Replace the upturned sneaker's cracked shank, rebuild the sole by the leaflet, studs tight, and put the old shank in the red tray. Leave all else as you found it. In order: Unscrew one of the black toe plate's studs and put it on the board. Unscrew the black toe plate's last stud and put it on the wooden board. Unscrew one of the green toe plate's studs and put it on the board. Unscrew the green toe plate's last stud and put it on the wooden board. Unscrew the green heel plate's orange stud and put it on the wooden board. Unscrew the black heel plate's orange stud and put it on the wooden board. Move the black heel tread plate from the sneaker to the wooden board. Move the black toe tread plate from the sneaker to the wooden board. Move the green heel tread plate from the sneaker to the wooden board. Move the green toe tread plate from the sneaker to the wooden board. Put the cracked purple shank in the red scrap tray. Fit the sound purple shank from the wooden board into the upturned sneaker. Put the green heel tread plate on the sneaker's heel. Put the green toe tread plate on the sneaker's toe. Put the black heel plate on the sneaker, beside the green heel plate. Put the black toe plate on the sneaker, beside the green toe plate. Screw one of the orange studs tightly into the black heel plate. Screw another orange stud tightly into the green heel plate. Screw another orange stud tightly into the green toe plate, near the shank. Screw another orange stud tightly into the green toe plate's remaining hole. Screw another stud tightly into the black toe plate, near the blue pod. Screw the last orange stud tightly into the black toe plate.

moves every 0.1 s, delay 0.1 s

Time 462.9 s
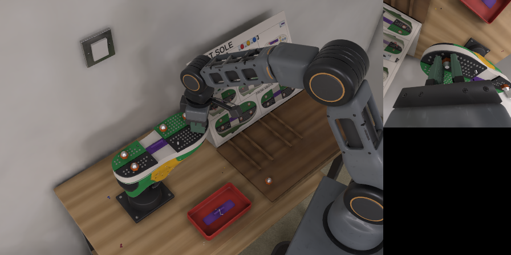C550 R501728435500600500470500405018e564638394

R500501500500555500500
R500501500500555501500
R500501500500554501500
R500501501499555501500
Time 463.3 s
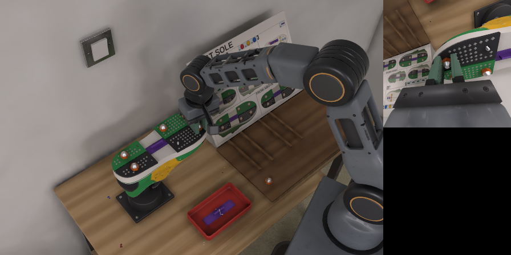C550 R501728435500600500409500459018e564638394

R500501501499555501500
R500501501500555500500
R500501500500555500500
R500501500500555501500
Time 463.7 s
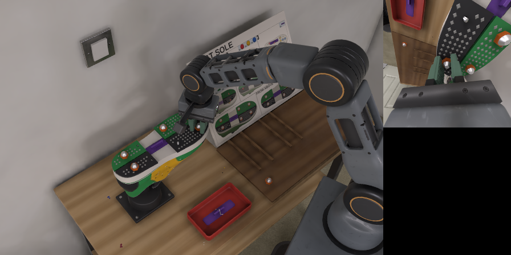C550 R501728435501600500409500541018e564639394

R500501500500555501500
R500501500500555500500
R500501500500554500500
R500501500500555500500
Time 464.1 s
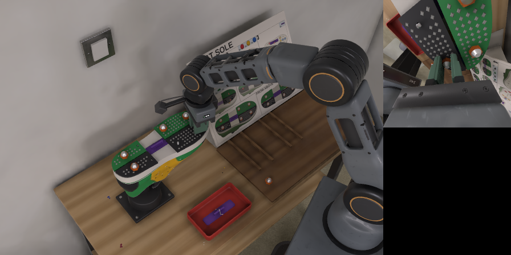C550 R501728435500600500470500596018e564639394

R500501500500551500510
R500501500500531500509
R500501500500510500500
hold
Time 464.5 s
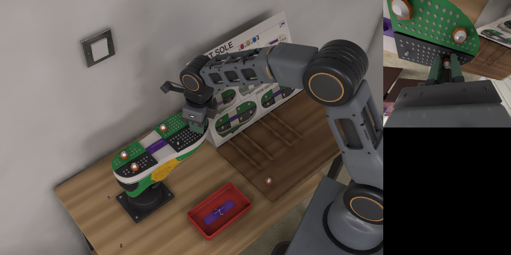C550 R501728435500600500538500593018e564639394

R500501500500500501500
hold
R500499500500496500500
R500499500500475499500
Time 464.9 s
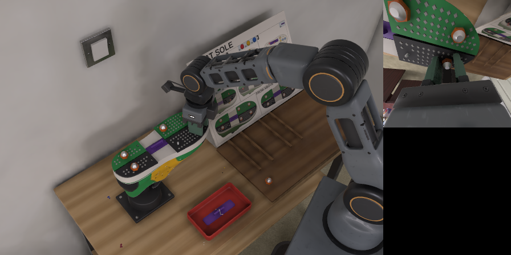C550 R501729435500600500540500592028e564639394

R500500500500454500500
R500500500500445500500
R500500500500444500500
R500500500500443500500
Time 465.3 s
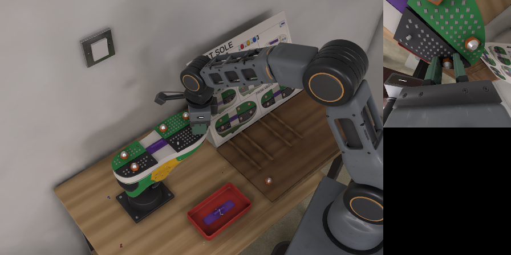C550 R501729435500600500482500598027e564639394

R500500501500443500500
R500500501500443500500
R500500500500444500500
R500500500500444500500
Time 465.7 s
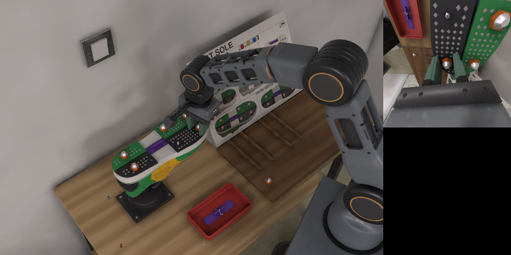C550 R501729435500600500413500549027e564639394

R500499500500444500500
R500500500500444500500
R500500500500443500500
R500500500500443500500
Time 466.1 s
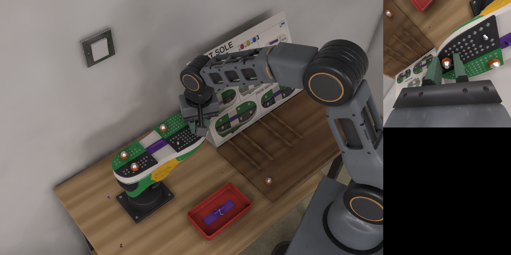C550 R501729435500600500406500466027e564639394

R500500500501444500500
R500500500501444500500
R500500500500443500500
R500500500500443500500
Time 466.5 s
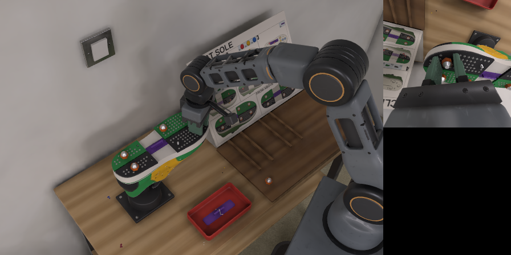C550 R501729435500600501466500406027e564639394

R500500500500443500500
R500499500500443500500
R500500500500444500500
R500500500501444500500
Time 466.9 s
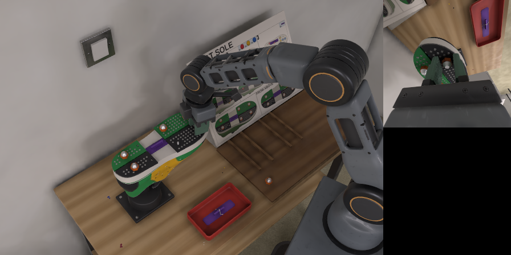C550 R501728435500600500551500414027e564639394

R500500500501443500500
R500500500500443500500
R500500500500448500473
R500500500500468500500
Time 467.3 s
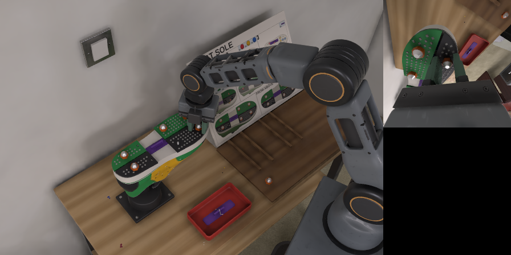C550 R501729435500600500599500483027e564639394

R500499500500489500500
hold
hold
R500500500
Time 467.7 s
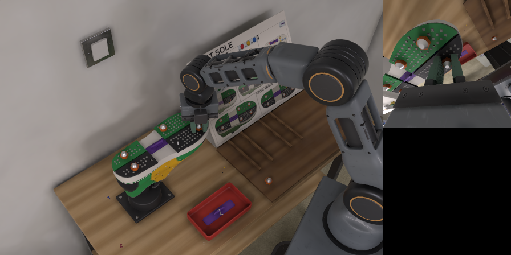C550 R501728435500600500599500512018e564639394

R500500500500504500500
R500500500500524500500
R500500500500546500500
R500500500500555500500
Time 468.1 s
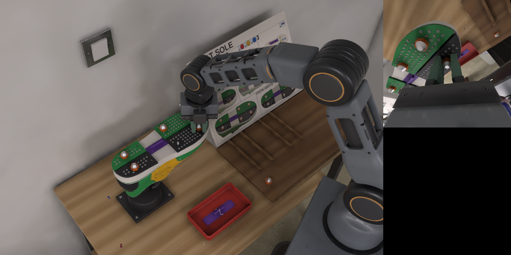C550 R501728435500600500600500496018e564639394

R500500500500556500500
R500500500500557500500
R500500500500557500500
R500500500500556500500
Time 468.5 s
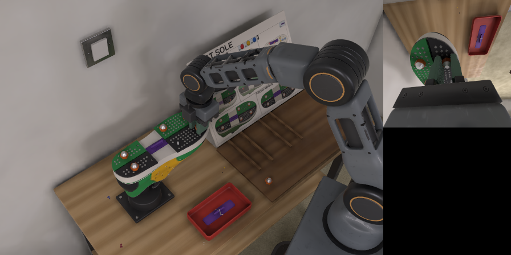C550 R501728435500600500562500422018e564638394

R500500500500556500500
R500500500500557500500
R500500500500557501500
R500500500500557501500
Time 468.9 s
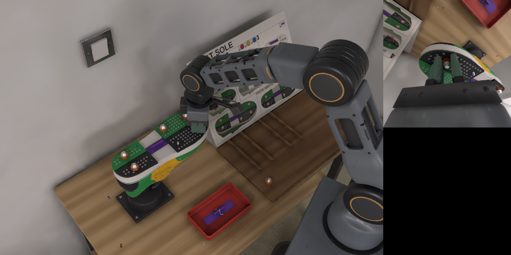C550 R501728435500600500480500402018e564639394

R500500500500556501500
R500500500499557501500
R500500500499557501500
R500500500500557500500
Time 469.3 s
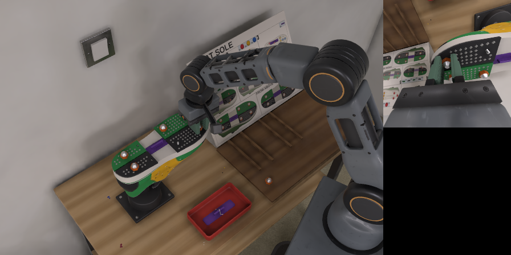C550 R501728435500600500412500452018e564638394

R500500500500557500500
R500500500500556501500
R500500500500556501500
R500500500500557501500
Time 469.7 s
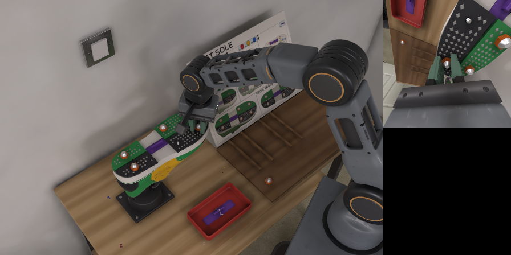C550 R501728435501600500407500536018e564639394

R500500500500557501500
R500500500500556500500
R500500500500557500500
R500500500500557500500
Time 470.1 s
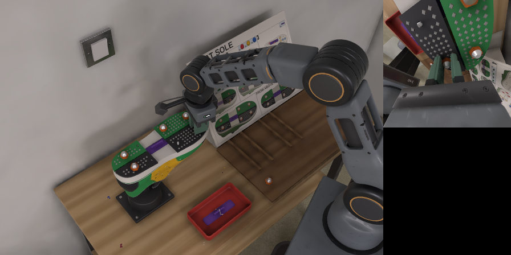C550 R501729435500600500468500595018e564639394

R500500500500552501500
R500500500500532501500
R500500500500511500500
hold
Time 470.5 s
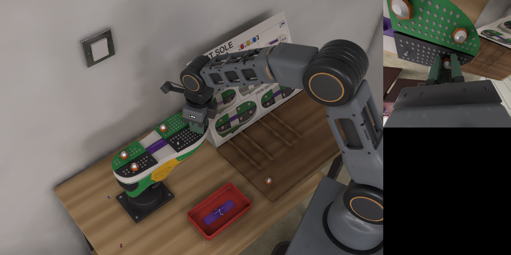C550 R501729435500600500538500593018e564639394

hold
R500500500500500500510
R500500500500500500509
hold
hold
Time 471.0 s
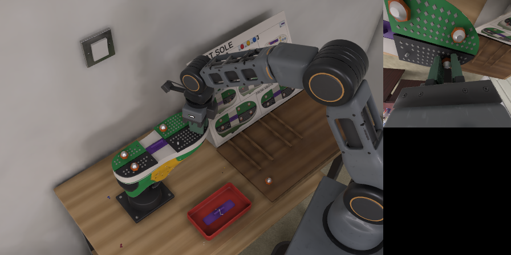C550 R501729435500600500539500592023e564639394

R500500500500496500500
R500500500500476500500
R500500500500455500500
R500500500500445500500
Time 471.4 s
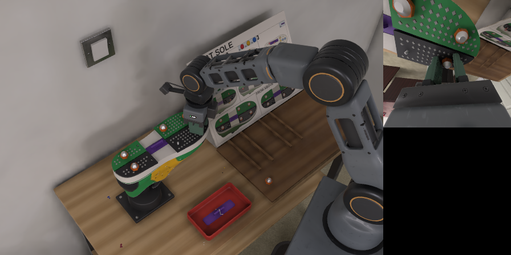C550 R501729435500600500524500597027e564639394

R500500500500443500500
R500500500500443500500
R500500500500444500500
R500500500500444500500
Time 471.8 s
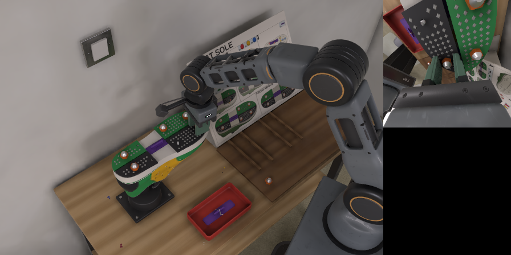C550 R501729435500600500442500582027e564639394

R500500500500443500500
R500500500500443500500
R500500500500443500500
R500500500500443500500
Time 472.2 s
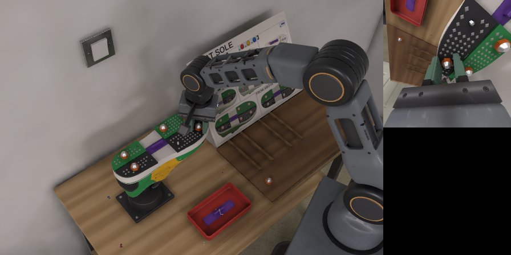C550 R501729435500600500400500508027e564639394

R500500501501444500500
R500500501501444500500
R500500500500443500500
R500500500500443499500
